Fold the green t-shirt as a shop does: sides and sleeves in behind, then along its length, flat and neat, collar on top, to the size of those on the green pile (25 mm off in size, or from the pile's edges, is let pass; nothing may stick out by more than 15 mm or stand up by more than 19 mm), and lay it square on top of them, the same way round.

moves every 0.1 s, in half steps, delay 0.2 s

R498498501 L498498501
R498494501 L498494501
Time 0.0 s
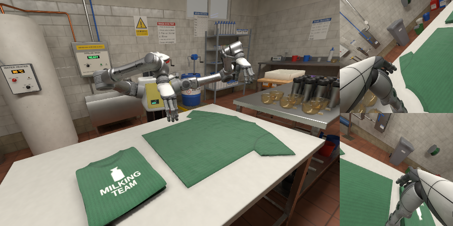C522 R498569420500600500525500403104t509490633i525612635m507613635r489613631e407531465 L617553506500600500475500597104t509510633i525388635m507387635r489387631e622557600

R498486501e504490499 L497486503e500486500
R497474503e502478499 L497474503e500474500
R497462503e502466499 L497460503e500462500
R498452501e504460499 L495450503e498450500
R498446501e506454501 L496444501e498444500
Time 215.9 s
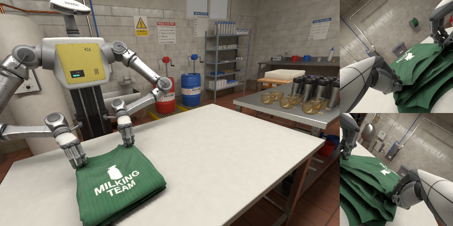C522 R399603382529591471564459435000t518549632i525562635m507561634r489558632e280564405 L440603413519591464459541581000t517458636i525446636m507446637r489449631e486554510

R491500512492500492500t500508497 L495500513489500495500t503478492
R491502514490500489500t500508497e484508523 L495502513487500495500t503478492
R489502514488500489500t500508497 L492502515487500493500t503478492
R488502516488500489500t500508497 L492502515487500493500t503478492
R489500514490500489500t500508497 L492502515487500493500t503478492
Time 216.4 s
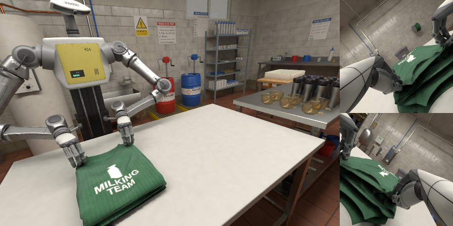C522 R397603384536586464561449439000t519549632i525562635m507561634r489558632e276566410 L439604416523586455461551577000t517458636i525446636m507446637r489449631e484557513

R489500512490500491500t500508497 L495502513487500495500t503478492
R491502512493500494500t500508497 L495500511491500496500t503478492e497504503
R494502509495500495500t500508497 L498500508495500497500t503478492
Rt500508497 L499498504497500497500t503478492
Rt500508497 L499500504498500500500t503478492
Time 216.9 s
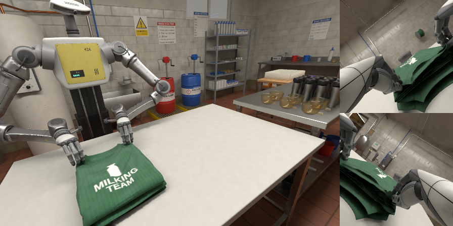C522 R395604387542580457557440443000t519549632i525562635m507561634r489558632e273568416 L438604418527580447464560572000t517458636i525446636m507446637r489449631e483559515

R500498502t500508497 Lt503478492
Rt500508497 L500498502t503478492
Rt500508497 Lt503478492
Rt500508497 Lt503478492
Rt500508497 Lt503478492
Rt500508497 Lt503478492
Rt500508497 Lt503478492
Rt500507497i498492498 L499500504t502479492i497511495m499507496r500499500
R497500505t499500500i499496499m500499500r500502500 L497502505t501489495i499504498m499500497r500494500
R494502507t498491502i500501500m500503501r500506500 L496504507t501493498i499501499m499500498r500496500
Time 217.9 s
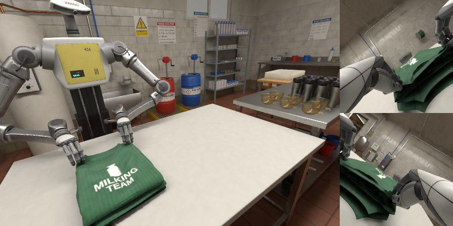C522 R395604387542580458556440443000t519549632i525562635m507561634r489558632e272568417 L438604418527580446464560571000t517458636i525446636m507446637r489449631e483560516

R494504507t498486502i500504500m500505501r500508500 L496502507t500501499i500496500m500495499r500493500
Rt498488502i500503501m500503501r500505500 L498502508t500499499i499498499m500498499r500497500
R497502505t498491501i500505501m500504500r500505500 L499502506t500503499i499495499m500494499r500495500
Rt500497500i500502500m500502500r500502500 L499502506t500501499i499498499m500498500r500498500
R497502505t499496500i500505500m500505500r500505500 L497500505t499504500i500495500m500496501r500496500
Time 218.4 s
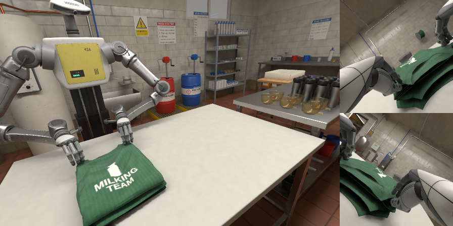C522 R394605388542580457556440443014t516536634i525565636m507565635r489566632e272568418 L437605420527580446464560571000t517458634i525442635m507442635r489441631e482560517

R495502505 L497500505t499507500i500494500m500494500r500493500
R492504508 L496500509t498509501i501491501m500491500r500491500
R491504510 L493498513t499508500m500492500r500492500
R489506514 L492498519
R486504517 L491498521e499502506
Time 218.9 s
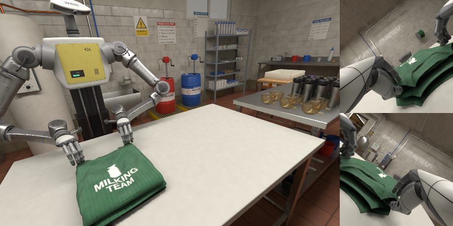C522 R392606389542580458556440443024t515531634i525571636m507571635r489571632e270568419 L436605421527580446464560571018t516466634i525432635m507432635r489432631e482561518

R481502518 L490500524e499502506
R481498520 L488500524
R483494521e485492505 L488500524
R483492521e485490503 L488496524
R483488519 L488492524
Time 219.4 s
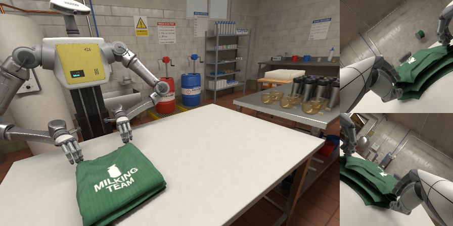C522 R388606393542580457556440443024t515531634i525571636m507571635r489571632e266567422 L433605426527580446464560571024t515470634i525430636m507429635r489429631e481562520

R486478517503500503500 L489486522503498503500
R491468514510502509500 L492474517513496507500
R495462511515504516500 L496464509521496509500
R499456506518506519500 L497456503522496511500e510488482
R502452500518506519500 L500452500522496511500e512484474
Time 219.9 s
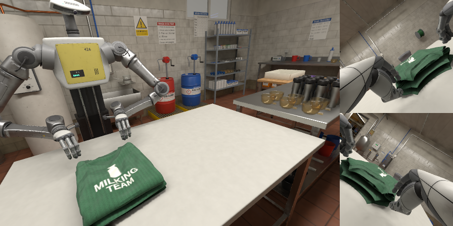C522 R385601397538584461558445440024t515531634i525571636m507571635r489571632e264565421 L431602431525584452461554574024t515470634i525430636m507429635r489429631e481562522

R504450493519506517500 L507448496524496512500e513482470
R508448485519506517500 L515446489524496512500e516478469
R511446480518504519500 L520446486522494513500e518472465
R514446477518504519500 L524446483522494513500
R514450475521506517500 L527450480522496511500
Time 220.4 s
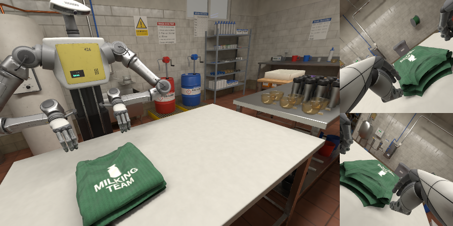C522 R385588395521595477563469428024t515531634i525571636m507571635r489572632e274563409 L433588430515595473452531582024t515470634i525430636m507429635r489429631e485557515

R517454471521506517500e563478433 L528454476522496511500
R520458468519504517500e563472433 L529458472522494513500
R521462462519504517500e560468438 L530462468522494513500
R522466460521506517500 L531466464522496513500
R524468458521506517500 L531468462522496513500
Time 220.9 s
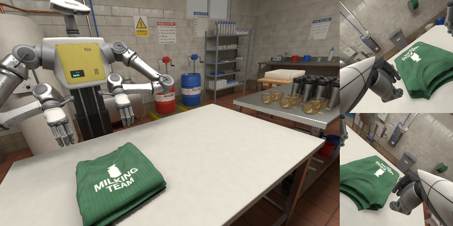C522 R389578388507599492563490423024t515531634i525571636m507571635r489572632e289558393 L440578425505600491446510584024t515470634i525430636m507429635r489429631e490547505

R524472458519504515500 L532474460522496513500
R522476460519504515500 L531476462522496513500e511462463
R521480462521506515500 L529480466519494515500e508464465
R517482471516504512500 L520484474516496512500
R509490488509502506500 L511490488
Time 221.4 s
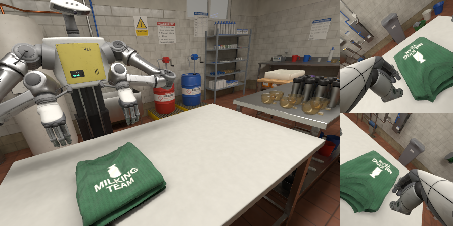C522 R395571376490599513558516420024t515531634i525571636m507571635r489572632e303550382 L448571414491599514443484581024t515470634i525430636m507429635r489429631e493537496

hold
hold
L497498503
R500498502
L500500500
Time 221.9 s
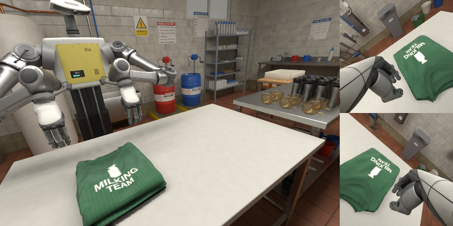C522 R396570375488598517557521421024t515531634i525571636m507571635r489572632e306549381 L450570413488598517443479580024t515470634i525430636m507429635r489429631e494536494

R500500500 L500500500
hold
hold
hold
R506500499498498500500t500498500i500502500m500502500r500502500 L500500502
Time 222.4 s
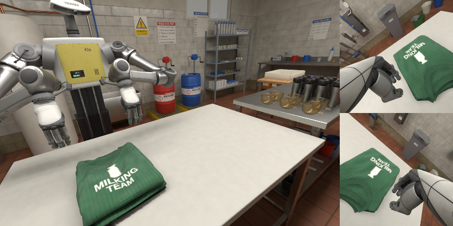C522 R396570375488598517557521421024t515531634i525571636m507571635r489572632e306549381 L450570412488598517443479580024t515470634i525430636m507429635r489429631e493536494

R516504493499496498500t500499500i500501500m500501500r500501500
R530510486497494497500t499496500i500503500m500504500r500503500
R542516479495490497500t500499500i500501500m500501500r500501500 L500498502
R554522472493486494500t499497500i500503500m500503500r500503500
R563530468494482492500
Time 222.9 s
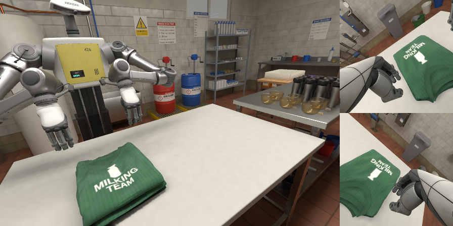C522 R404573371488598514562518424029t515528634i525573636m507574635r489574632e309549380 L450570412488598517443480580024t515470634i525430636m507429635r489429631e493536494

R570536465492480490500
R570540465490476489500
R563544468488476489500
R552546473489476487500
R538546478491478488500e507508506
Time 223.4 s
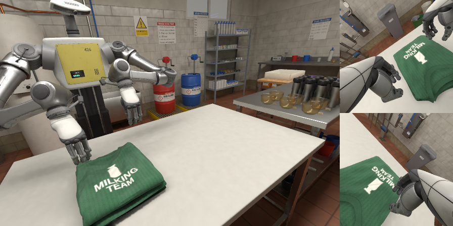C522 R420582362493600506576509435033t515526634i525575636m507576635r488576632e317550380 L450570412488598517443480580024t515470634i525430636m507429635r489429631e493536494

R528548484492482490500e504508507
R521550489496486493500
R514552493497490495500
R507546497
R502540500499498498500
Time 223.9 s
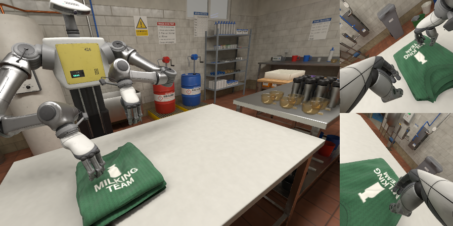C522 R428596357499600501585501447033t515526634i525575636m507576635r488576632e319553382 L450570412488598517443480580024t515470634i525430636m507429635r489429631e493536494

R500530502
R498524501
R500516502
R500512502
R500506502
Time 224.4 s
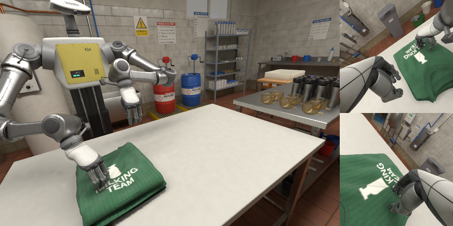C522 R428604357500600500585500448033t515526634i525575636m507575635r488576632e319556385 L450570412488598517443480580024t515470634i525430636m507429635r489429631e493536494

R498504501
hold
Rm499500500
R500498502
Rt500499500
Rm500501500
hold
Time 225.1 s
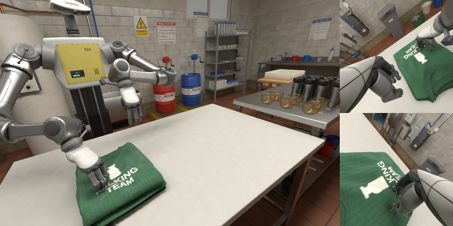C522 R428605357500600500585500448034t514526634i525576635m506576635r489576632e319557386 L450570412488598517443480580024t515470634i525430636m507429635r489429631e493536494

hold
Ri500501499
hold
hold
R497498503
hold
Ri500500501
Rm501500500
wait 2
R500496502
R500492502m499500500
R500486502
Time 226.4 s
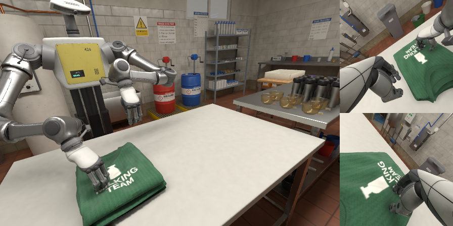C522 R428605357500600500585500448034t514526634i525576636m507576635r488576632e319557386 L450570412488598517443480580024t515470634i525430636m507429635r489429631e493536494

R500480502
R498470501
R497462503
R495454505501504502500
R490446508503508505500
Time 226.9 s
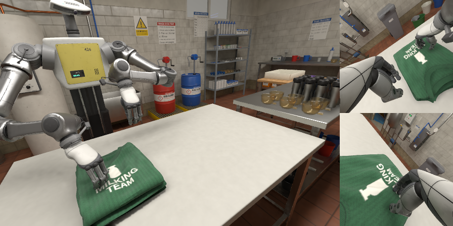C522 R428600357500600500585500448034t514526634i525576636m506576635r488576632e319554384 L450570412488598517443479580024t515470634i525430636m507429635r489429631e493536494

R476438513504514507500
R464434520506518508500
R453438524506520508500e485478484
R448442527508520510500
R444448530508520510500
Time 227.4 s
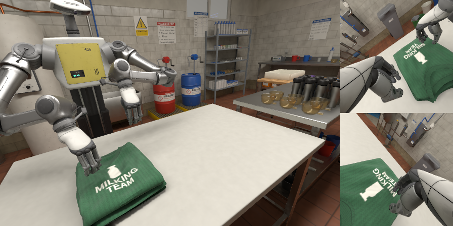C522 R421584361495600504578506437034t514526634i525576636m506576635r488576632e316550381 L450570412488598517443479580024t515470634i525430636m507429635r489429631e493536494

R439454531508522510500
R437462532510522509500
R439468533510520509500
R444476530506518508500
R453482524504514507500
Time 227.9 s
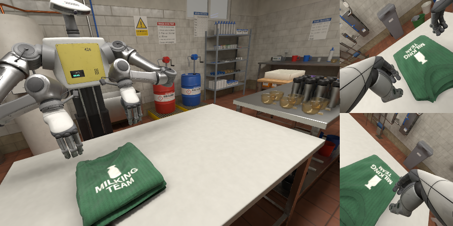C522 R405572369490599513564516425034t514525634i525576636m506576635r488576632e310548379 L450570412488598517443479580024t515470634i525430636m507429635r489429631e493536494

R469488519505508505500
R481492512503506503500
R490496506
hold
hold
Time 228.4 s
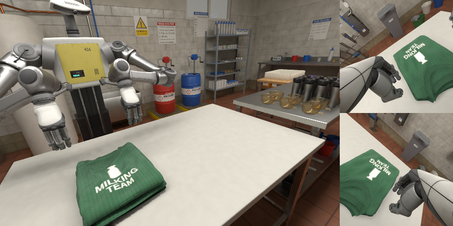C522 R398570372488598517557520420034t514525634i525576636m506576635r488576632e306548380 L450570412488598517443479580024t515470634i525430636m507429635r489429631e493536494

R502500499t500502500i500498500m500498500r500498500 L501498496
R508500494t500504500m500499500r500496500 L504500491
R515502487500498500500t501509498i500495499m500498499 L509502478
R523504481498498500500t500502500i500497500m500497500r500497500 L516504467
R529508472498498500500i500499500m501500500 L521508454498502500500
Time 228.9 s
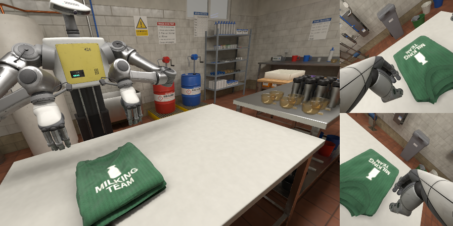C522 R400570370488598517558521421025t515532633i525572635m506574635r489572632e307547380 L451570408488598517443479580024t515470634i525430636m507429635r489429631e493535493

R535512465499498498500t500504499i500498499m500499500 L525512444496504499500
R543518459497496497500t500501500i500499500m500498500 L530518435497504497500
R546522453495496497500t500503499i500498500m500499500 L532522432495504497500
R548528452495496497500t500507498i499495499m500498499 L533528430495504497500
R548530454497496497500t500498500i500501500m500501500 L532532434495506497500
